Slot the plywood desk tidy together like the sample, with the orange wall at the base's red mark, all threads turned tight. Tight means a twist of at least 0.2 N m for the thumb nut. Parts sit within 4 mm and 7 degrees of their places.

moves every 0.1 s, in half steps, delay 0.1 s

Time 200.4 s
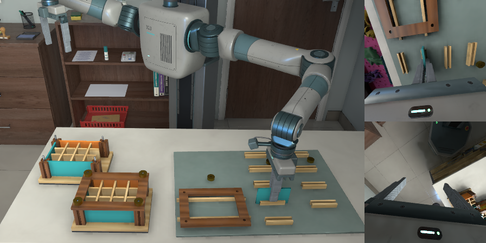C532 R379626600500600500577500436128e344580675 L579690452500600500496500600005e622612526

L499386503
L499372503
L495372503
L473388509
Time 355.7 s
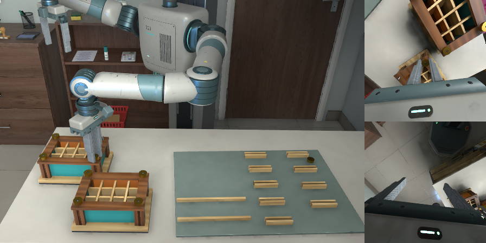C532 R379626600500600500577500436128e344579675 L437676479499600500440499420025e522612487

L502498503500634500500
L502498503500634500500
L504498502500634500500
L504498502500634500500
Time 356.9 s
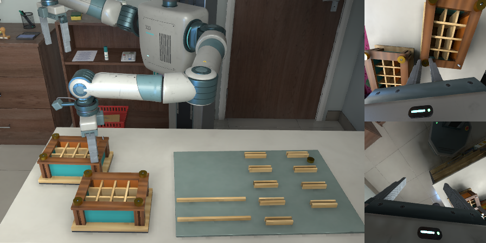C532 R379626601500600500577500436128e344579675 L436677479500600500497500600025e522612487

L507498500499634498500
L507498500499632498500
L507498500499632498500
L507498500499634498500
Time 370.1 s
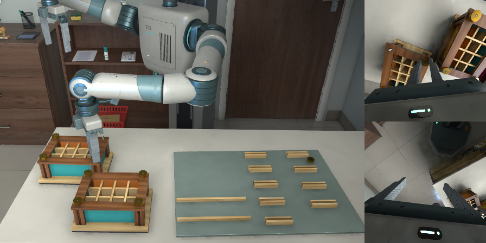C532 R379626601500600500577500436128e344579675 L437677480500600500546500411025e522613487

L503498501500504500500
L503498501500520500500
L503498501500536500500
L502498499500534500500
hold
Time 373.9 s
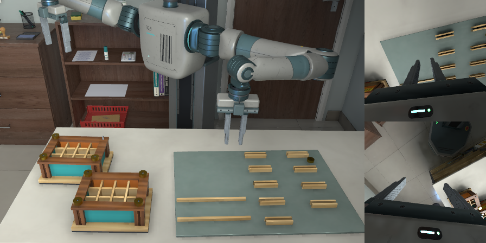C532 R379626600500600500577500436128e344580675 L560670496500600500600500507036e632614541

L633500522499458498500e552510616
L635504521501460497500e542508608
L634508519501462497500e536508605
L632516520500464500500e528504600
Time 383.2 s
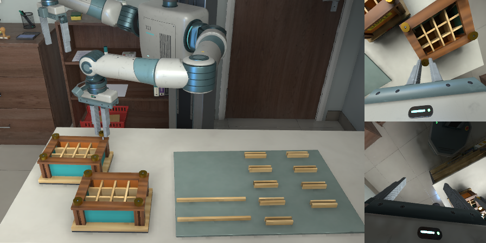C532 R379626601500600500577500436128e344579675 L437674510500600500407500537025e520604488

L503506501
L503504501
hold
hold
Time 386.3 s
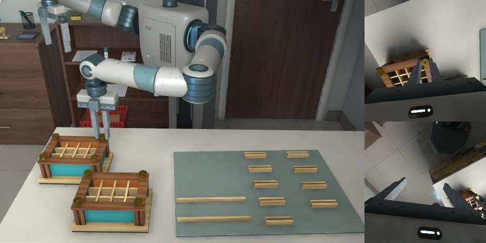C532 R379626601500600500577500436128e344579675 L437676509500600500594500466025e519611487

L504502502500594500500
L504502502500594500500
L504502502500592500500
L504502502500592500500
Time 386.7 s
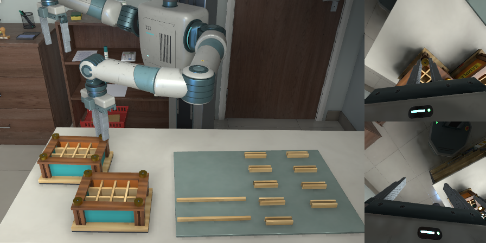C532 R379626601500600500577500436128e344579675 L437676509500600500566500424025e519612487

L504502502500594500500
L504502502499594498500
L504502502499592498500
L504502502499570498500
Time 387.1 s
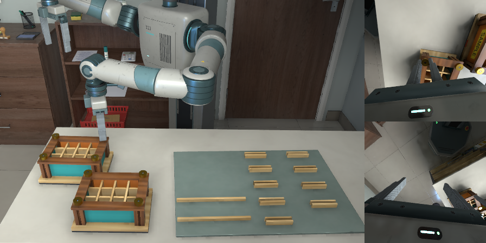C532 R379626601500600500577500436128e344579675 L437676509500600500514500401025e519613487

L504502502500540500500
hold
hold
hold
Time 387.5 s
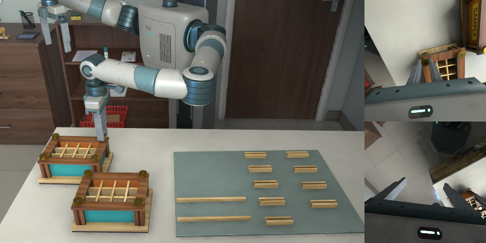C532 R379626601500600500577500436128e344579675 L437676510499600500489499401025e519613487

L503498501500500500500
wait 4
L503498501500500500510
L503498501500500500509
hold
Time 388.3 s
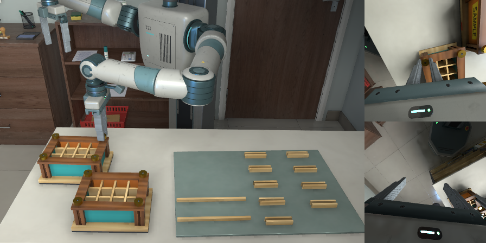C532 R379626601500600500577500436128e344579675 L437676510500600500489500401034e520613487

hold
L503500501500474500500
L504500502502430499500
L504500502502392499500
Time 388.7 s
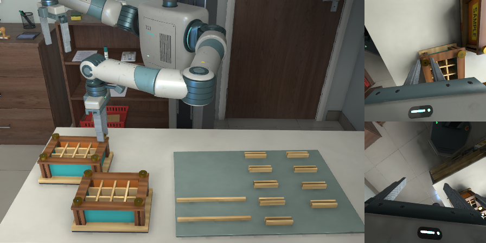C532 R379626601500600500577500436128e344579675 L437676509500600500498500400034e520613487

L504500502500372500500
L503498501500368500500
L503498501500366500500e497498499
L503496501500366500500
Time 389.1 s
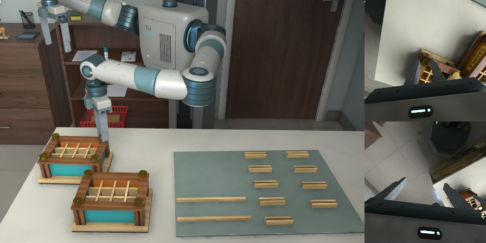C532 R379626601500600500577500436128e344579675 L437676510500600500567500426034e519614487

L503498501500366500500
L503498501500366500500
L503498501501366502500e499500498
L503496501501366502500
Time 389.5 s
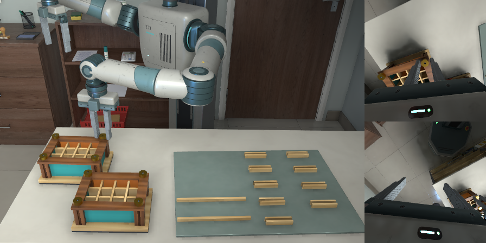C532 R379626601500600500577500436128e344579675 L438676510500600500600500499034e520613487

L503498501500366500500
L501498502500368500500
Re501502495 L501498502500368500500e497496499
L501498502500366500500
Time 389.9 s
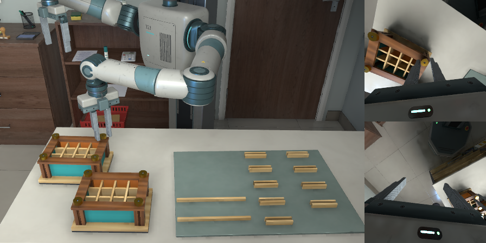C532 R379626601500600500577500436128e344579675 L438676510500600500561500579034e520613487

L503498501500366500500
L503498501500366500500
L503498501498366501500
L501498502498366501500e500494500
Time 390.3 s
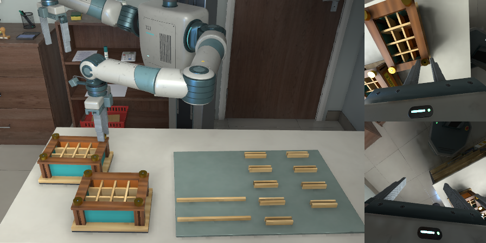C532 R379626601500600500577500436128e344579675 L438676510500600500493500600034e520612487

L501498502498366501500
L501498502500366500500
L503498501500366500500
L503498501500366500500
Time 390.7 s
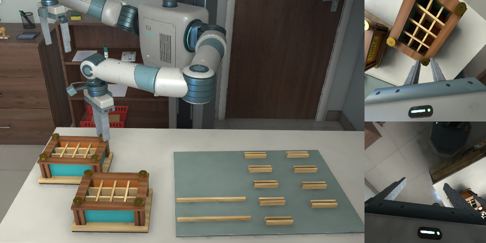C532 R379626601500600500577500436128e344579675 L438676510500600500422500563034e520612487

L503498501500366500500
L503498501500366500500
L501500502500366500500e500494500
L501500502500366500500
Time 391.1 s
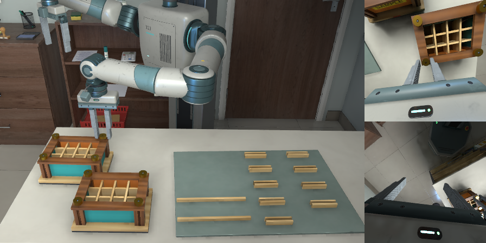C532 R379626601500600500577500436128e344579675 L438676510500600500401500486034e520612487

L503498501500368500500
L503498501500392500500
L503498501500434500500
hold
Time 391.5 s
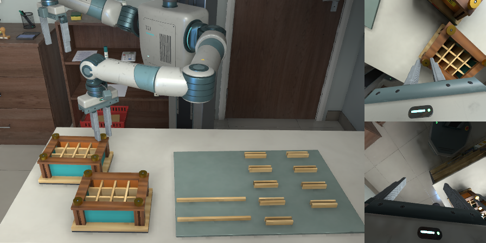C532 R379626601500600500577500436128e344579675 L438676510500600500436500423034e520611487

hold
L501498502500500500467
hold
hold
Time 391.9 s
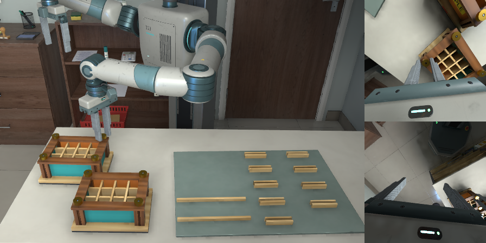C532 R379626600500600500577500436128e344579675 L437676509500600500442500419025e520611487

hold
L504498502500526500500
L504498502500570500500
L504498502500608500500
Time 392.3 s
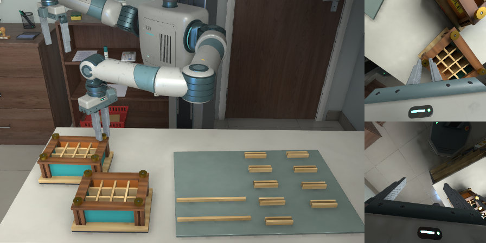C532 R379626601500600500577500436128e344579675 L437676509500600500430500429025e520611487

L504498502500628500500
L505498504500634500500
L505498504500636500500e500498500
L505498504500636500500
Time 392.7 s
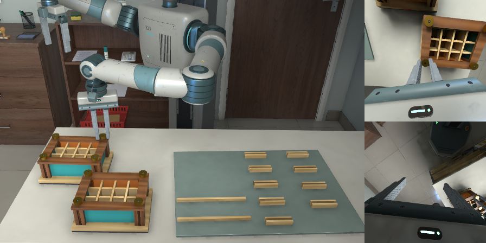C532 R379626600500600500577500436128e344579675 L437676509500600499400500510025e520612487

L505498504500636500500
L505498504500636500500
L507498503499636498500
L507498503499636498500
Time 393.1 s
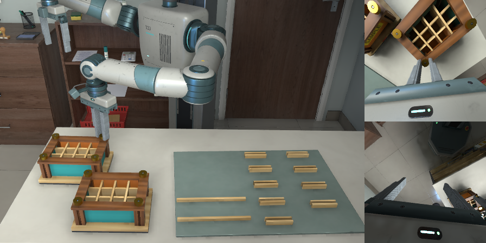C532 R379626601500600500577500436128e344579675 L437676509499600499439500579024e520612487

L507498503501636497500
L507498503501636497500
L507498503501636497500e496502500
L507498503499636498500
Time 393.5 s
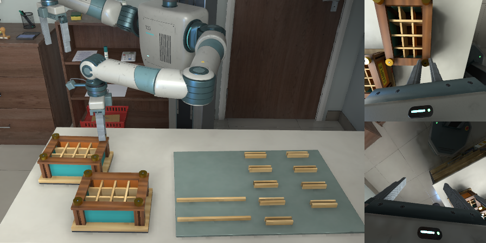C532 R379626601500600500577500436128e344579675 L437676510499600500507500600024e520613487

L507498503499636498500
L507498500499636498500
L507498500499636498500
L507498500499636498500e497500499
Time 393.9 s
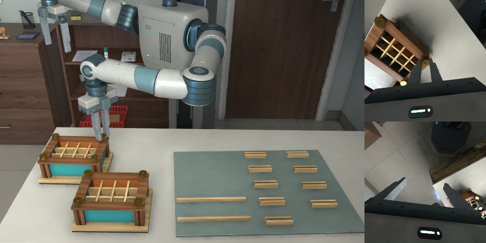C532 R379626601500600500577500436128e344579675 L437676510499600500578501563024e520613487

L507498500499636498500
L507498500499636498500
L505498501499636498500
L505498501499636498500
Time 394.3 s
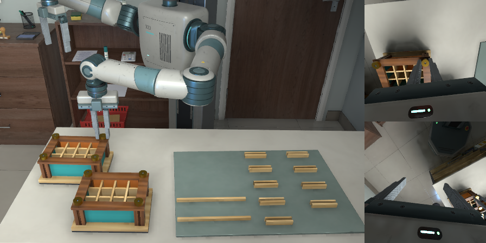C532 R379626601500600500577500436128e344579675 L437676510500600500597500476024e520613487

L505498501500636500500
L504498500500636500500e497498499
L504498500500636500500
L504498500499636498500
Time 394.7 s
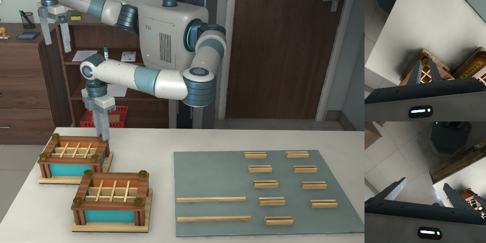C532 R379626601500600500577500436128e344579675 L437676510500600500556500417024e520613487

L505498501499634498500
L505498501500610500500
L504498502500566500500
hold
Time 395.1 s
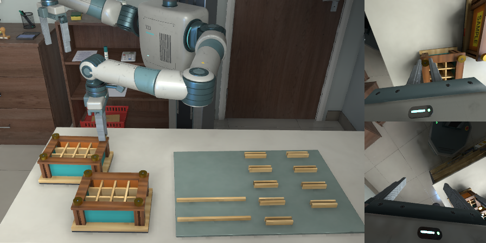C532 R379626600500600500577500436128e344579675 L437676510500600500493500400024e520614487

L504498502
hold
hold
L504498502500500500510
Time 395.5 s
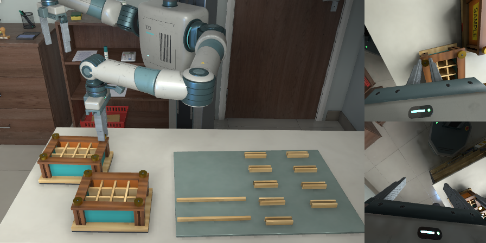C532 R379626601500600500577500436128e344579675 L437676510500600500490500401025e520614487

L504498502500500500509
hold
hold
L502498499500476500500
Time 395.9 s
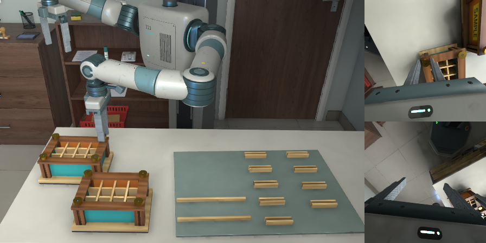C532 R379626601500600500577500436128e344579675 L438676510500600500490500400033e520614487

L502498499500432500500
L501498502500392500500e497496499
L501498502500372500500
L501498502500368500500
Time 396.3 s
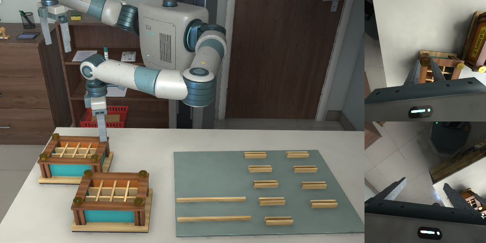C532 R379626601500600500577500436128e344579675 L438676510500600500542500409033e520613487

L503498501500366500500
L503498501500366500500
L503498501500366500500e497500499
L503498501500366500500
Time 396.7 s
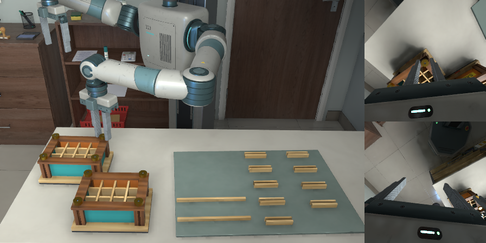C532 R379626601500600500577500436128e344579675 L438676510500600500595500469033e520613487

L501498502500366500500
L501500502500366500500e497498499
L501500502500366500500
L502498499500366500500
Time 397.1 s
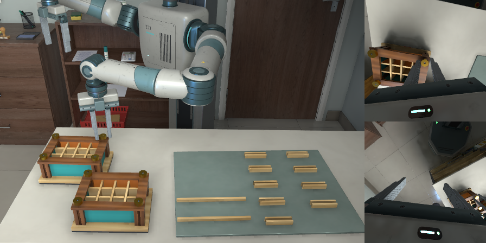C532 R379626601500600500577500436128e344579675 L438676510500600500582500557033e520613487

L503498501500366500500
L503498501498366501500
Re501502495 L503498501498368501500e500496500
L503498501498368501500
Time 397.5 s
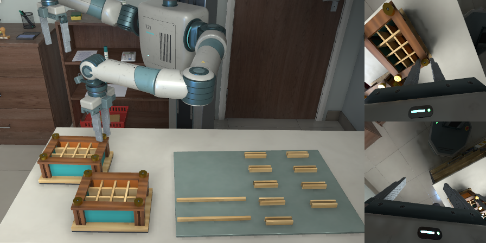C532 R379626601500600500577500436128e344579675 L438676510500600500514500599033e520613487

L501498502501366502500
L501498502501366502500
L501498502500366500500e500498500
L503498501500366500500
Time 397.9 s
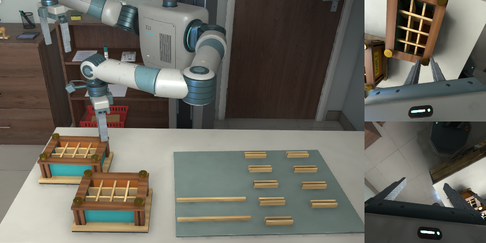C532 R379626601500600500577500436128e344579675 L438676510500600500437500578033e520612487

L501498502500366500500
L502498499500366500500
L502498499500366500500
L503498501500366500500e494494501
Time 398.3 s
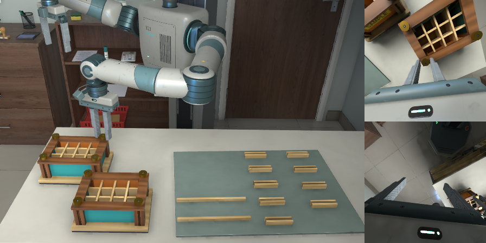C532 R379626601500600500577500436128e344579675 L438676510500600500401500516033e520612487

L501498502500366500500
L501498502500366500500
L503500501500366500500
L503500501500392500500
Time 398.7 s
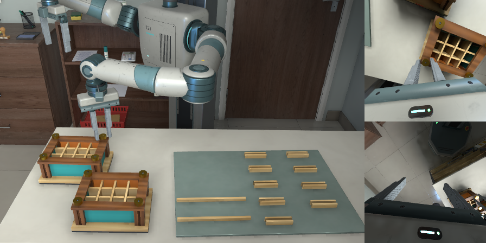C532 R379626601500600500577500436128e344579675 L438676510500600500427500431033e520611487

L503498501500436500500
L503498501500474500500
hold
L503498501500498500467
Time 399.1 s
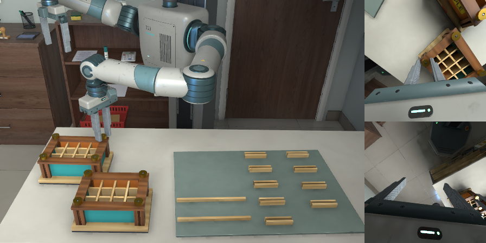C532 R379626601500600500577500436128e344579675 L438676510500600500442500419028e520611487

L503498501500500500500
hold
hold
L502498503500526500500
L502498503500570500500
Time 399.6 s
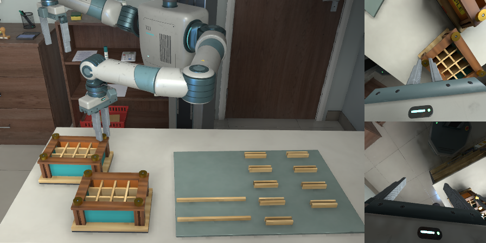C532 R379626601500600500577500436128e344579675 L438676509500600500439500421024e520611487

L502498503500608500500
L502498503500628500500e494498501
L504498502500634500500
L504498502500636500500
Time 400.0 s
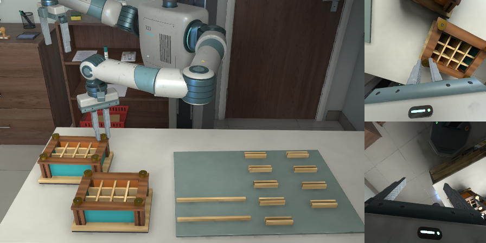C532 R379626600500600500577500436128e344579675 L437676509500600500402500479024e520611487

L505498504500636500500
L505498504500636500500
L505498504500636500500
L505498504500636500500
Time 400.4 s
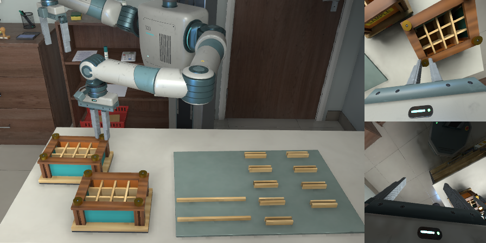C532 R379626601500600500577500436128e344579675 L437676509500600500418500557024e520612487

L507498503500636500500e500502500
L507498503500636500500
L507498503499636498500
L507498503499636498500
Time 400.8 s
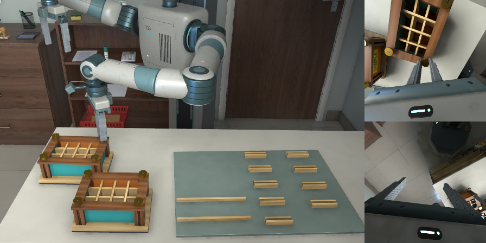C532 R379626601500600500577500436128e344579675 L437677510499600500486500599024e520613487

L508498502499636498500
L507498500499636498500e494500501
L507498500499636498500
L507498500499636498500
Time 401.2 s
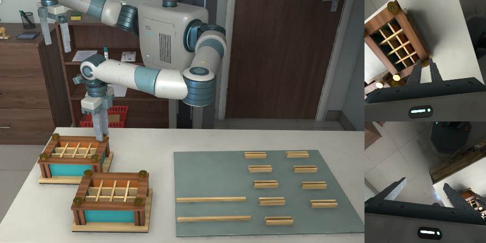C532 R379626601500600500577500436128e344579675 L437677510499600500555500583024e520613487

L507498500499634498500
L506498499499634498500
L506498499499636498500
L506498499497636499500e495498499
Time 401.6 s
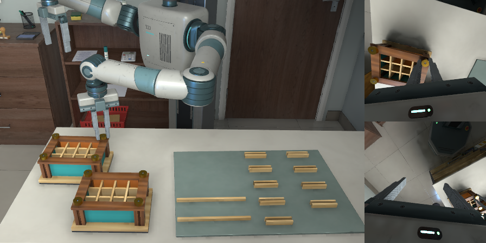C532 R379626601500600500577500436128e344579675 L437677510500600501599500517024e520614487

L506498499497636499500
L504498500498636501500
L504498500500636500500
L504498500500636500500
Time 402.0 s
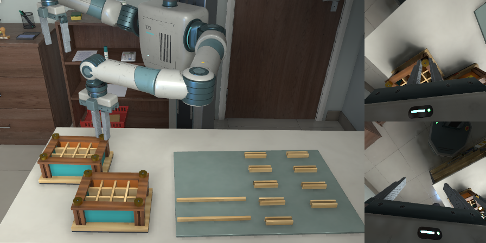C532 R379626601500600500577500436128e344579675 L437677510500600500572500431024e520614487

L504498500500634500500
L503498501500634500500e495498499
L503498501500610500500
L503498501500566500500
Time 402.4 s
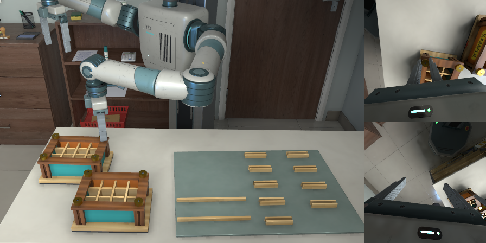C532 R379626601500600500577500436128e344579675 L438677510500600500509500400024e520614487

hold
hold
hold
hold
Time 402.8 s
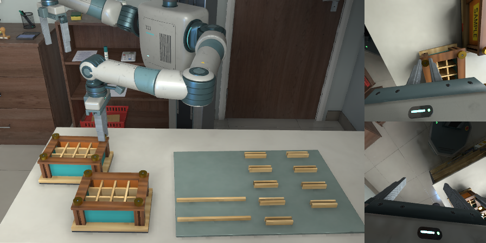C532 R379626601500600500577500436128e344579675 L438677510500600500490500401024e520613487

L503498501500500500510
L503498501500500500509
hold
hold
L501498502500476500500
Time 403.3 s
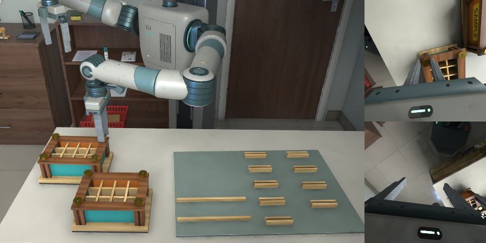C532 R379626601500600500577500436128e344579675 L438677510500600500490500401033e520614487

L501498502500432500500
L501498502500394500500
L503498501500372500500
L503498501500368500500e497498499
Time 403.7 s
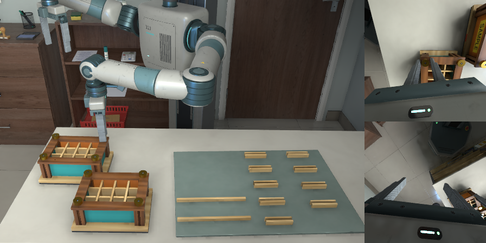C532 R379626601500600500577500436128e344579675 L438677510500600500532500405033e519614487

L503498501500366500500
L501498502500366500500
L501498502500366500500
L501498502500366500500
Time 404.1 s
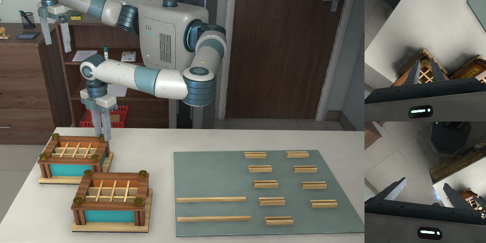C532 R379626601500600500577500436128e344579675 L438677510500600501595500469033e520613487

L503498501500366500500e497498499
L503500501500366500500
L503498501500366500500
L503498501500366500500
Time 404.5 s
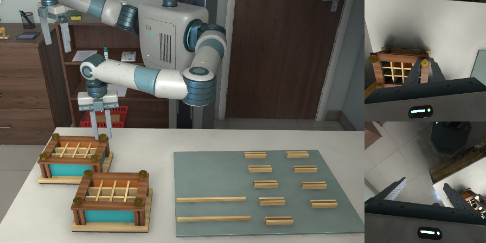C532 R379626601500600500577500436128e344579675 L438677510500600500587500549033e520613487

L500498500500366500500e497498499
L500498500498366501500
L501498502498366501500
L503498501500368500500
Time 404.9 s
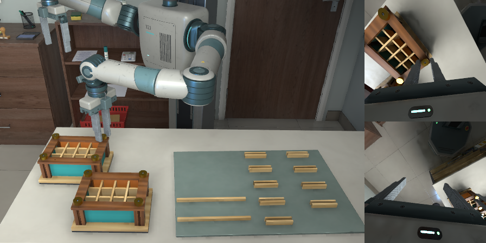C532 R379626601500600500577500436128e344579675 L438677510500600500533500594033e520613487

Re501502495 L503498501500368500500e498498501
L503498501500366500500
L501498502500366500500
L501498502500366500500
